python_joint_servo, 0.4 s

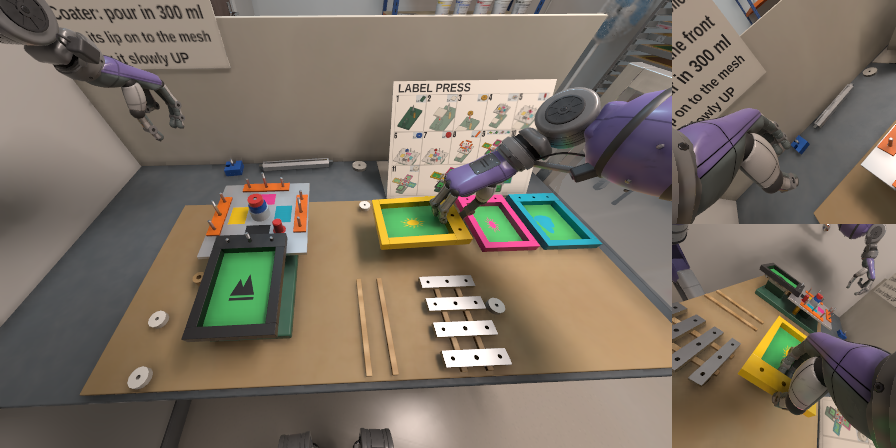R joints 119 65 -97 89 125 -69 -74, 490 -268 108, 0 -1 -100, 1 100 -1, 24, tips 15 29 124, 24 68 125, 7 68 125, -10 43 56. L joints 141 52 -111 69 104 -53 -1, 659 338 230, 0 0 -100, -96 26 0, 38, tips 15 -20 125, 24 -74 125, 6 -74 126, -10 -41 66. Torso joints 387. Base. Head -2 50. Camera 177 -4 462, 65 -3 -76, -4 -100 0
right.servo_j([2.077, 1.134, -1.699, 1.562, 2.184, -1.200, -1.293])
right.gripper.move(0.024)
right.move_thumb(0.015, 0.029, 0.124)
right.move_index(0.024, 0.068, 0.125)
right.move_middle(0.007, 0.068, 0.125)
right.move_ring(-0.010, 0.043, 0.056)
left.servo_j([2.453, 0.913, -1.941, 1.201, 1.813, -0.932, -0.023])
left.gripper.move(0.038)
left.move_thumb(0.015, -0.020, 0.125)
left.move_index(0.024, -0.074, 0.125)
left.move_middle(0.006, -0.074, 0.126)
left.move_ring(-0.010, -0.041, 0.066)
torso.move(0.387)
base.move(0.000, 0.000, 0.000)
head.move(-0.044, 0.868)

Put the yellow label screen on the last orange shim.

right.servo_j([2.197, 0.999, -1.691, 1.678, 2.162, -1.152, -1.011])
right.gripper.move(0.009)
right.move_thumb(0.018, 0.054, 0.115)
right.move_index(0.022, 0.054, 0.121)
right.move_middle(0.006, 0.053, 0.120)
left.servo_j([2.450, 0.913, -1.942, 1.202, 1.813, -0.929, -0.023])
left.gripper.move(0.039)
torso.move(0.388)
head.move(-0.045, 0.868)
